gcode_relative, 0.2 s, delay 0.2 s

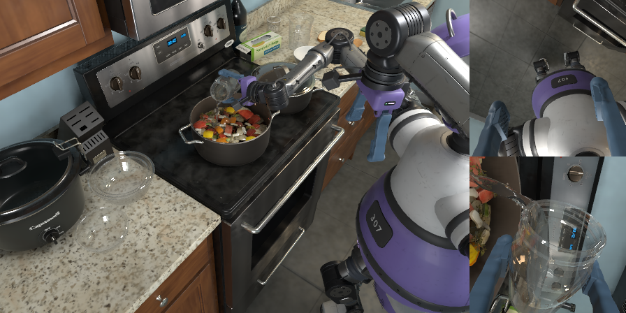R 516 -532 188, 68 -69 -25, 5 -29 96, 83. L 307 38 447, 0 0 -100, 0 -100 0, 100. Camera 614 541 922, -8 -71 -70, -99 13 -1

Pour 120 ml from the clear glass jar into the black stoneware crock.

T1 G91 G1 X0.8 Y-0.4 Z-1.1 A-0.6 B0.5 C0.0 S60.0
